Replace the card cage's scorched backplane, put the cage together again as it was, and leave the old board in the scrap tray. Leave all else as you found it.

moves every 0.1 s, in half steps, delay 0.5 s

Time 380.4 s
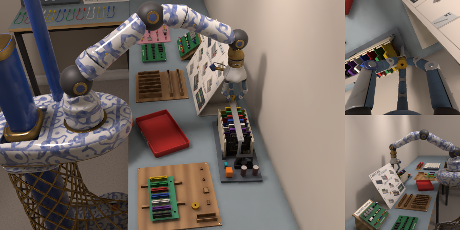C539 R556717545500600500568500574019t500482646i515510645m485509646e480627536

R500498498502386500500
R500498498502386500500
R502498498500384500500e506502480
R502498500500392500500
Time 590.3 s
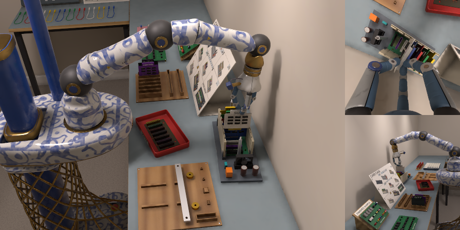C539 R559708511484598492499508600004t500486646i507506645m494506644e489633512

hold
hold
R498500500
hold
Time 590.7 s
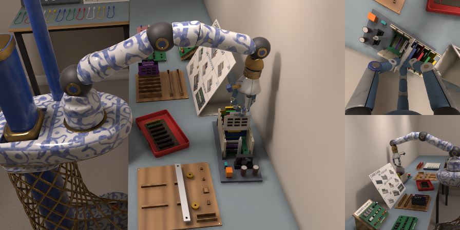C539 R559710511484598491499508600004t500486646i507506645m494506644e489634512

hold
R500516500
R500534500
R500546500
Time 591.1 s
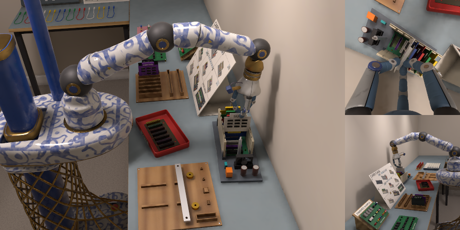C539 R559711511485598491499508600004t500486646i507506645m494506644e489634512

R500544500
R500540500
R500532500
R500518500
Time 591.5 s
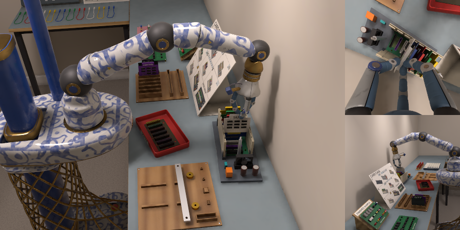C539 R559715511484598491499508600004t500486646i507506645m494506644e490635512

hold
hold
Rt500508497i495496497m505495497
R500498500t500503499i498499499m502498499
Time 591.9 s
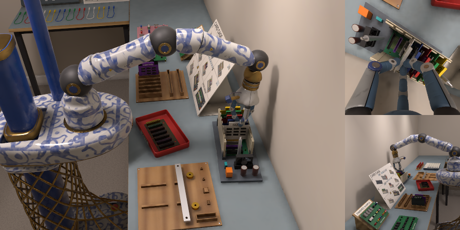C539 R559723511484598491499508600004t500486646i507506645m494506644e491638512

Rt500499500i501500500m499500500
Ri501500500m499501500
Rt500498500i502501500m498501500
hold
Rm498501500
Rt500500499m498501500
R500496500t500499499i501501499m497502500
R500478500i502501500m496502501
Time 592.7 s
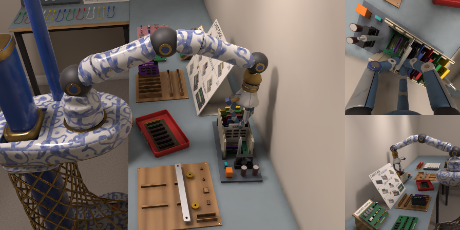C539 R559724511485598492499508600009t500484647i509507645m493506644e491638512

R498462504m496502501
R484462521502500498500i503501501m497501501
R470474541502500496500i503501501m497501501
R452482566502498496500i504501501m497500501
R441488581i503500501m497500501
R434490590502498498500t500500501
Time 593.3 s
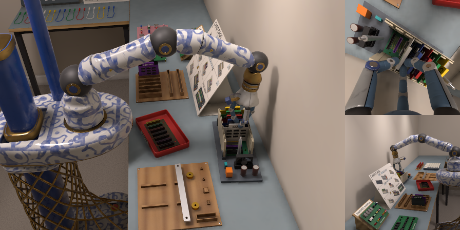C539 R559721511485598491499508600013t500483646i510508644m490508645e490636512

R431492592502498498500
R431494592502498498500i501500501
R431496592502498498500
R431498592502498498500
